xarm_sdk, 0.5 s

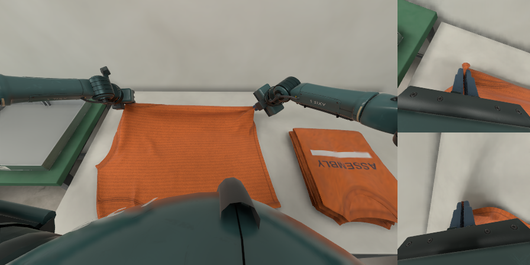R 684 -140 904, 53 20 -83, -56 -65 -51, 4. L 591 405 931, 63 17 -76, 26 -96 1, 5. Base. Head 10 50. Camera 105 13 1379, 63 11 -77, 17 -98 0
right.set_servo_cartesian([684.2, -140.4, 903.9, -148.2, -13.7, -48.8])
right.set_gripper_position(29)
left.set_servo_cartesian([591.1, 405.5, 931.3, 179.3, -40.7, 15.8])
left.set_gripper_position(38)
base.move(0.0, 0.0, 0.0)
head.move(10.1, 50.0)

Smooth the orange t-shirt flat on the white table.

right.set_servo_cartesian([655.5, -144.9, 887.8, -148.2, -13.7, -48.8])
right.set_gripper_position(7)
left.set_servo_cartesian([564.6, 401.7, 900.5, 179.4, -34.2, 14.4])
left.set_gripper_position(53)
base.move(-0.1, 0.0, 0.0)
